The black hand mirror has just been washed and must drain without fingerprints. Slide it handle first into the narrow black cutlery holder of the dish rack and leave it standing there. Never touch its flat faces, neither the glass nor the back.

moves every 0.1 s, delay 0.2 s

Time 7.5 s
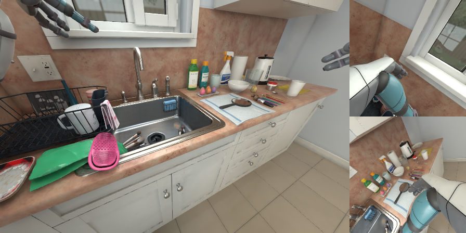C533 R599503324431558542566527570119t521486652i530630654m506630655e676536211 L417488374528556578594500467119t521513652i530370654m506370654e381551273

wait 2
R498500501500499501500
R495500503500499503500
R492500505500498505500
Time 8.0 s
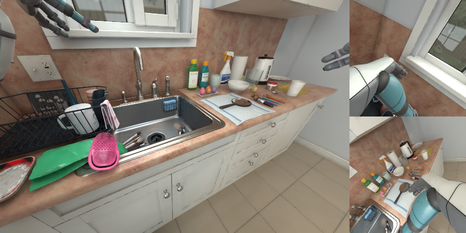C533 R599503324430558542565527571119t521486652i530630654m506630655e676537211 L417488374528555579594500467119t521513652i530370654m506370654e381551273

R489499506499497507500e501499503
R486498508499496509500e501498504
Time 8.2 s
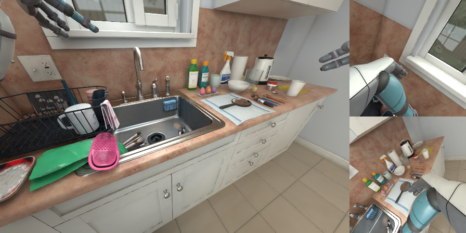C533 R597503325428556541563530571119t521486652i530630654m506630655e676537213 L417488374528555579594500467119t521513652i530370654m506370654e381551273

R482497509499496510500e501497508
R479497511499495512500e501498511
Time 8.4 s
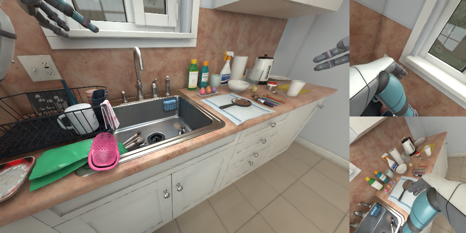C533 R594503327423551539559534573119t521486652i530630654m506630655e676536213 L417488374528555579594500467119t521513652i530370654m506370654e381551273

R477496513498495515500e502500512
R477494514498495518500e501500513
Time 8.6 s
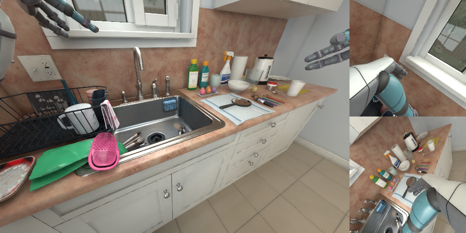C533 R590502329418545535554539575119t521486652i530630654m506630655e676536216 L417488374528555579594500467119t521513652i530370654m506370654e381551273

R476492514497495520500e501500514
R475490516496494522500e501499515
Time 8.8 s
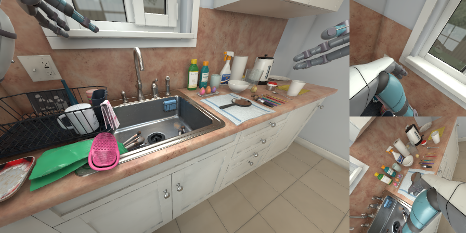C533 R585500331412536531546547576119t521486652i530630654m506630655e677536219 L417488374528556578594500467119t521513652i530370654m506370654e381551273

R474490518495495524500e501500517
R475488520494496526500e501501518
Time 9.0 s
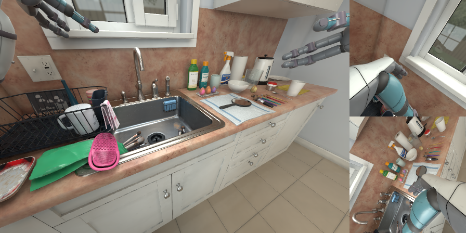C533 R579498334406523527535555576119t521486652i530630654m506630655e677535222 L417488374527555579594500467119t521513652i530370654m506370654e381551273

R477486521493496528500e500499519
R481485524491497529500e500500521
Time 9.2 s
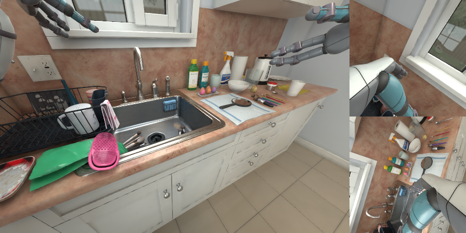C533 R574494338403507523522563574119t521486652i530630654m506630655e677535226 L417488374527555579594500467119t521513652i530370654m506370654e381551273

R484485528490499531500e500500520
R488486533488500532500e499500523
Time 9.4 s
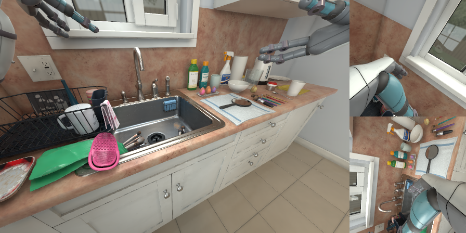C533 R569490343403489520506571571119t521486652i530630654m506630654e677535231 L417488374527555579594500467119t521513652i530370654m506370654e381551273

R492488537486501534500e499501523
R498491542484503535500e498500524
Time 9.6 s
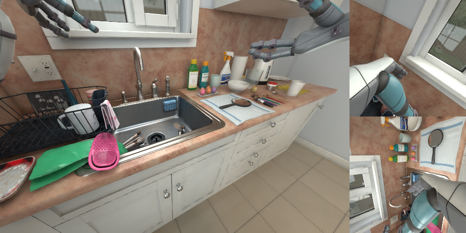C533 R567486349407469521489576565119t521486652i530630654m506630654e677535235 L417488374527555579594500467119t521513652i530370654m506370654e381551273

R503496547483505535500e498499523
R508502552481507535500
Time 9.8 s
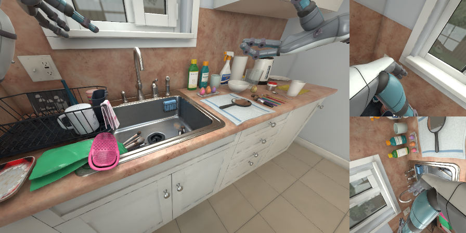C533 R566483358418450526471578556119t521486652i530630654m506630654e677535240 L417488374527556579594500467119t521513652i530370654m506370654e381551273

R515506556478508537500
R523502553475507539500
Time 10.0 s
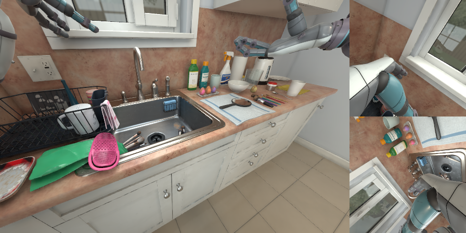C533 R568482369433436537454575548119t521486652i530630654m506630654e676535246 L417488374527556579594500467119t521513652i530370654m506370654e381551273

R529494544474506541500
R531488535474504541500
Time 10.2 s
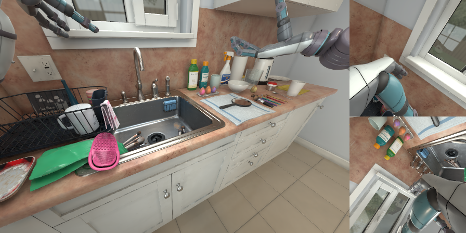C533 R574483380453428551436567538119t521486652i530630654m506630654e676536251 L417489374527556578594500467119t521513652i530370654m506370654e381551272

R532489532475503540500
R532495532475503540500
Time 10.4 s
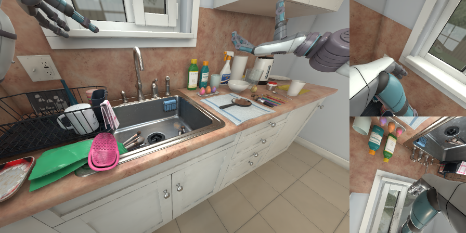C533 R581480389476428565420552528119t521486652i530630654m506630654e675536254 L417488374527556578594500467119t521513652i530370654m506370654e381551272

R531503533474503540500e497500513
R529509532474502541500e497501513
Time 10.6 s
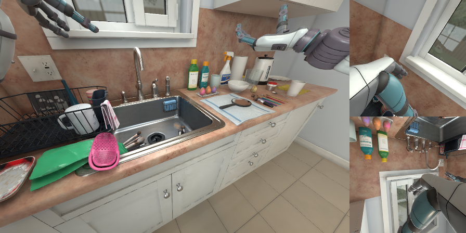C533 R589479396496437578408532522119t521486652i530630654m506630654e674536257 L417488374527555579594500467119t521513652i530370654m506370654e381551273

R527514530473502541500e496502515
R527518529474504538500
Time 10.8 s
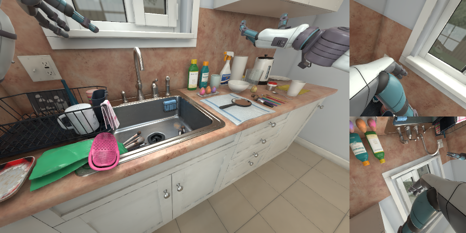C533 R595481403513454588402509519119t521486652i530630654m506630654e674536260 L417488374528556578594500467119t521513652i530370654m506370654e381551273

R529521528477507531500
R534524528479509524500e496499513
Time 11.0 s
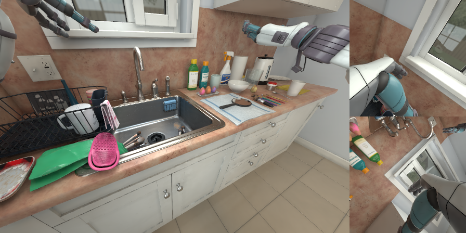C533 R601486409524476594403485521119t521486652i530630654m506630654e673536263 L417488374528555579594500467119t521513652i530370654m506370654e381551273

R535527526479510519500e496501513
R533529522478510517500e496501513
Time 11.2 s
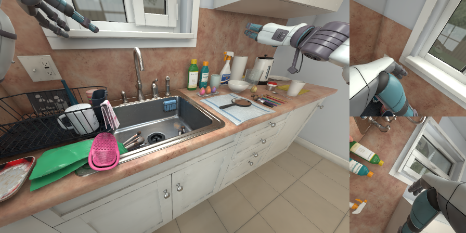C533 R608492416532496595409472530119t521486652i530630654m506630654e672535265 L417488374528555579594500467119t521513652i530370654m506370654e381551273

R527533518478509516500
R522534513478507515500
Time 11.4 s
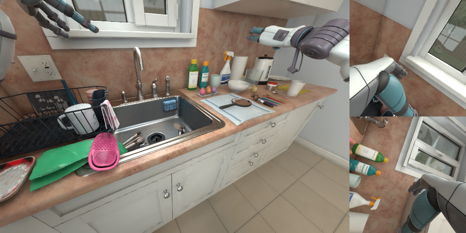C533 R615499420538515591415466541119t521486652i530630654m506630654e671536268 L417489374527556579594500467119t521513652i530370654m506370654e381551273

R516534509478505514500
R511533505478503513500
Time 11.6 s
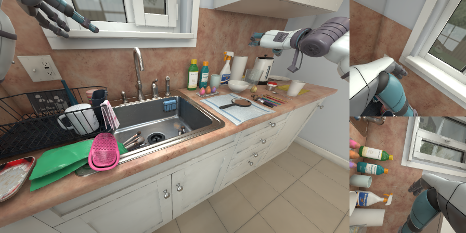C533 R620507423540533586421464550119t521486652i530630654m506630654e670535270 L417489374527555579594500467119t521513652i530370654m506370654e381551273

R507533502478501512500
R503531500478500511500
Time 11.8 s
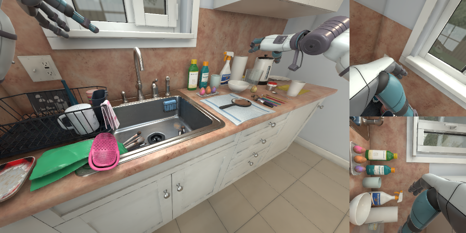C533 R623514424537550578426465557119t521486652i530630654m506630654e670535272 L417489374527555579594500467119t521513652i530370654m506370654e381551273

R500530499477500511500
R495527500477500511500
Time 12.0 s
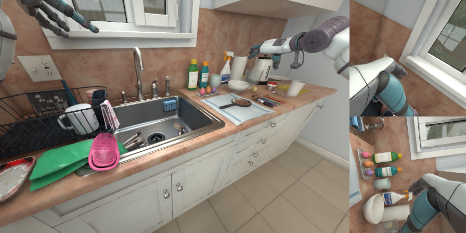C533 R623522424533564570428469562119t521486652i530630654m506630654e669535275 L417489374527555579594500467119t521513652i530370654m506370654e381551273

R489524501477500511500
R486519501478500511500
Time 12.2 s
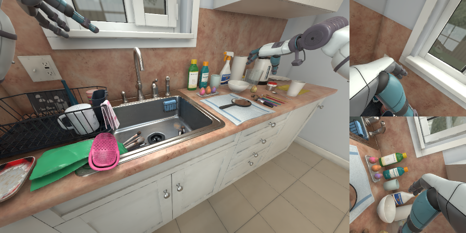C533 R622528423527577558430474567119t521486652i530630654m506630654e667535279 L417489374527555579594500467119t521513652i530370654m506370654e381551273

R484514499479499510500
R484510496481499508500
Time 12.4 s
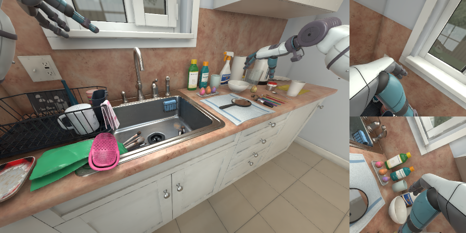C533 R619533423520587546432479570119t521486652i530630654m506630654e664535285 L417489374527556579594500467119t521513652i530370654m506370654e381551273

R483506494483498507500
R483504493484498507500e487497521 Le499500500
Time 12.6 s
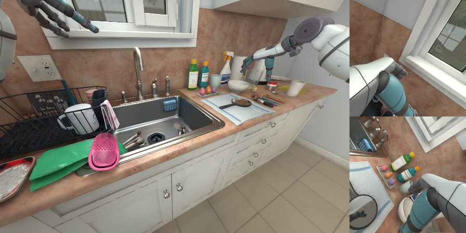C533 R616535421514593534432485572119t521486652i530630654m506630654e661535290 L417489374527556579594500467119t521513652i530370654m506370654e381551273

R485501494485498506500e488495519
R486498493486498505500
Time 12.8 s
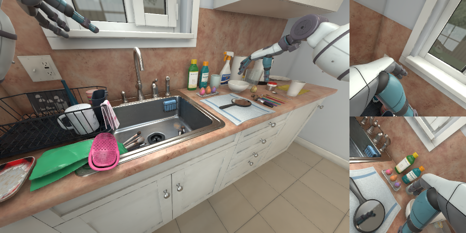C533 R612537420510597524431489572119t521486652i530630654m506630654e659535294 L417488374527555579594500467119t521513652i530370654m506370654e381551273

R485497493488497504500
R489499493490497503500 L500501500
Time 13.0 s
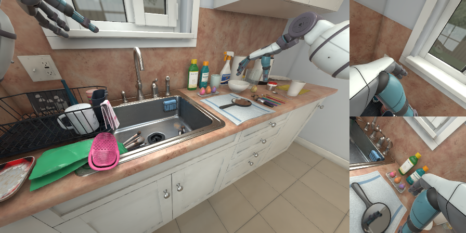C533 R609536418505599514431493572119t521486652i530630654m506630654e656534298 L417488374527555579594500467119t521513652i530370654m506370654e380551272

R491498495492498503500
R494497496494499502500
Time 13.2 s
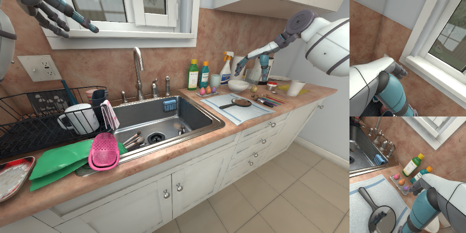C533 R606536416503600507429497570119t521486652i530630654m506630654e654533301 L417489374528555579594500467119t521513652i530370654m506370654e381551272

R495498496495499502500
R496498497
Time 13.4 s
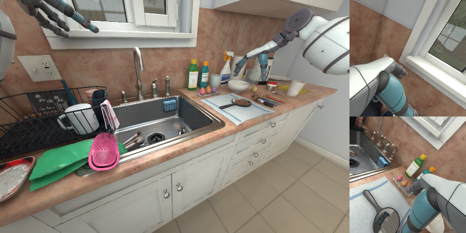C533 R605536415501600503428499570119t521486652i530630654m506630654e653533303 L417489374527556579594500467119t521513652i530370654m506370654e380551272

hold
hold
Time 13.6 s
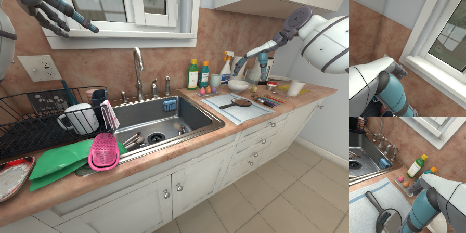C533 R604535414500600500428500569119t521486652i530630654m506630654e652533303 L417489374528555579594500467119t521513652i530370654m506370654e381551272

hold
Rt500499500i500502499
Rt500491496i500511495m500506497
Rt498482490i500525486m500514491
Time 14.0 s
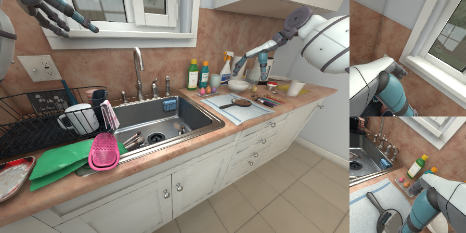C533 R604535414500600500428500569119t521486652i530630654m506630654e652533303 L417489374528555579594500467119t521513652i530370654m506370654e381551272

Rt500475484i500523483m500524483
Rt500477481i500518484m500523481
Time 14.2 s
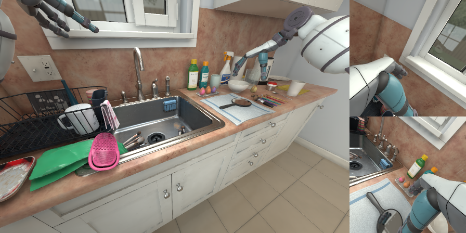C533 R604535414500600500428500569119t522482650i530636651m506633653e652533303 L417489374528555579594500467119t521513652i530370654m506370654e381551272

Rt501487488i500512487
Ri500506493m500508492
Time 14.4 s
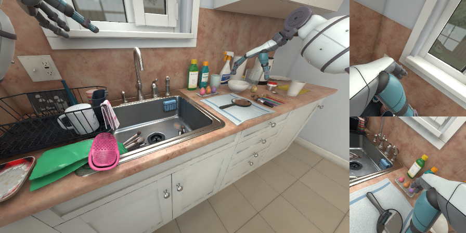C533 R604535414500600500428500569119t521465640i530652639m506649642e652533303 L417489374528555579594500467119t521513652i530370654m506370654e381551272

Rt500498497m500503497
hold
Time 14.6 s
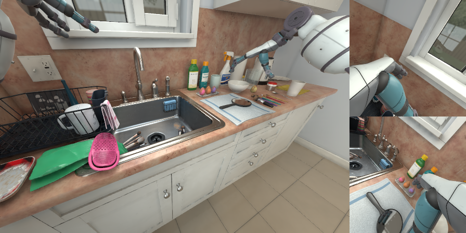C533 R604535414500600500428500569119t521456632i530660632m506658633e652533303 L417489374528555579594500467119t521513652i530370654m506370654e381551272

R501505500t500507508i500495505m500496504
R501514501t500512511i500491508m500492508
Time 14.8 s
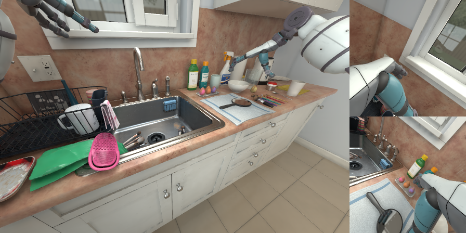C533 R604535414500600500428500569119t521456630i530660630m506660631e652533303 L417489374528555579594500467119t521513652i530370654m506370654e381551272

R502522501i500489510m500490510 L500500500
R502526501t500509506i500489510m500489510
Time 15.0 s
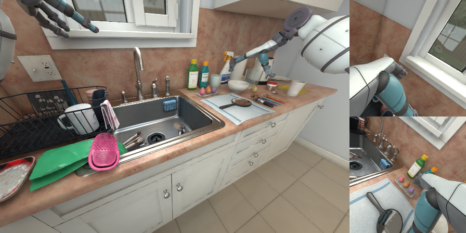C533 R604536414500600500428500569119t521459634i530658633m506658633e653533303 L417489374528555579594500467119t521513652i530370654m506370654e381551272

R502527501t501509505i500489509m500489509
R501527500i500488508m500489508
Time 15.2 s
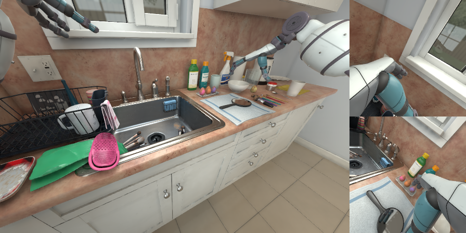C533 R604541415500600500428500569119t521466640i530651639m506652640e654534301 L417489374528555579594500467119t521513652i530370654m506370654e381551272

R502527500i500488507m500489507
R501527500t500503502i500494504m500494504
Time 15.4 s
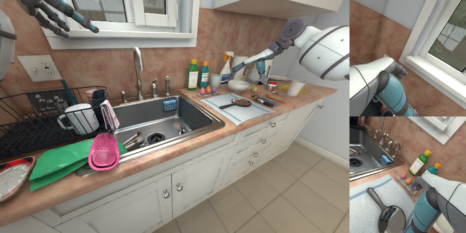C533 R605547415500600500428500569119t522472644i530644645m506645646e655535300 L417489374528556578594500467119t521513652i530370654m506370654e381551272

R501527501t499503502i500496503m500495503
R501527500t500505503i500497502m500497502
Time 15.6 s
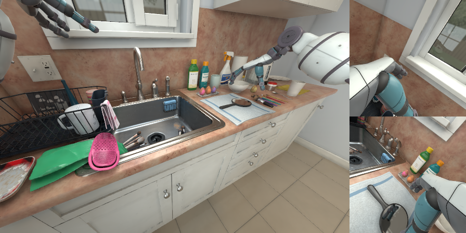C533 R605552415500600500428500569119t522475645i530637649m506638650e657536298 L417489374528555578594500467119t521513652i530370654m506370654e381551272

R501528500500500501500t500505503i500499500m500499500
R500527500t500504501i500494502m500496501
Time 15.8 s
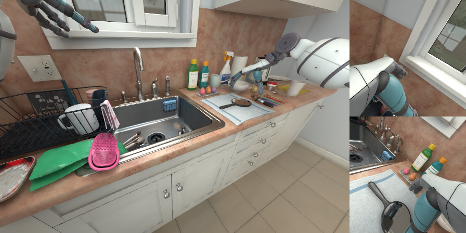C533 R605558415500600500428500569119t521477647i530635651m506636652e657537297 L417489374528555578594500467119t521513652i530370654m506370654e381551272

R500526500t500501500i500499500m500499500
R501523500t500502501i500501500m500501500
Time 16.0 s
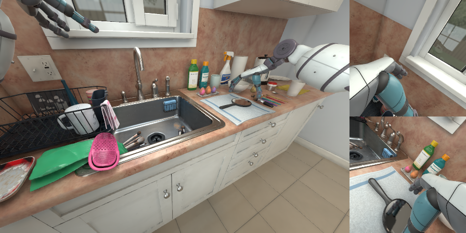C533 R605564415499600500428500569119t522480649i530634651m506635652e658537295 L417489374528555578594500467119t521513652i530370654m506370654e381551272

R501519500t500506502i500499500m500499500
R500515500t500514504i500492502m500496501
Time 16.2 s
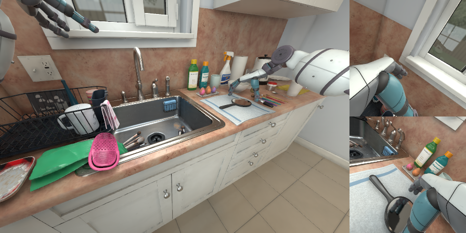C533 R605569415499600500428500569119t521481649i530631652m506633652e659538294 L417489374528555578594500467119t521513652i530370654m506370654e381551272

R500512499t500499500i500501500m500500501
R500509500t500498500i500502500m500501500
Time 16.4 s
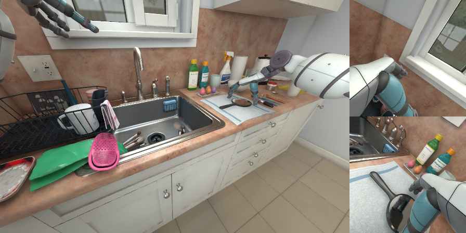C533 R605573415499600500428499569119t522485650i530631652m506633652e659538294 L417489374528555578594500467119t521513652i530370654m506370654e381551272

R500508500t500493498i500506498m500502500
Rt500495499
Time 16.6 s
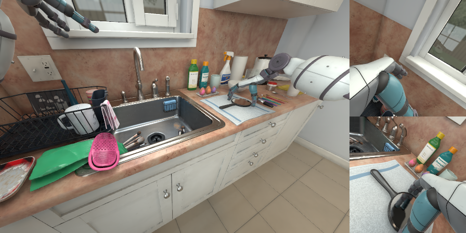C533 R605574415499600501428499569119t521488651i530630653m506632653e660538293 L417489374528555579594500467119t521513652i530370654m506370654e381551273

Rt500494498
hold
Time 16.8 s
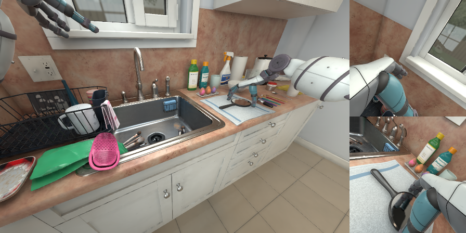C532 R605575415499600501428498569119t521485651i530632652m506633652e660538294 L417488374528555579594500467119t521513652i530370654m506370654e381551273

Rt501497499i500500501m500502501
Rt500503502i500497502m500498502
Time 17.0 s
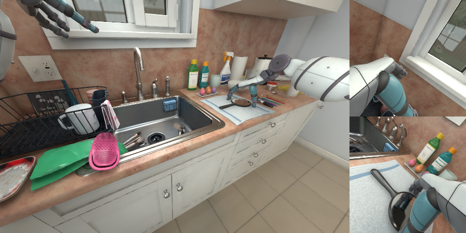C533 R605575415499600502428498570119t521483650i530634651m506633652e660538293 L417489374528555579594500467119t521513652i530370654m506370654e381551273

Rt500504502i500494503m500496502
Rt500506503i500492503
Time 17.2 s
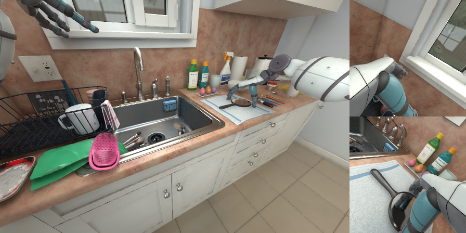C532 R605574415498600502428498569119t521483650i530634652m506633653e660538293 L417488374528555579594500467119t521513652i530370654m506370654e381551273

Rt500506502m500495501
Ri500495501
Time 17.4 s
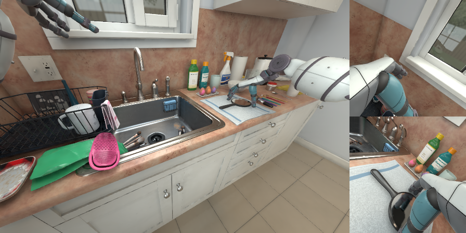C532 R605574415498600502428498570119t521484651i530630653m506632653e660538293 L417488374528555579594500467119t521513652i530370654m506370654e381551273

Rt500508502i500495501
Rt500506501i500494500
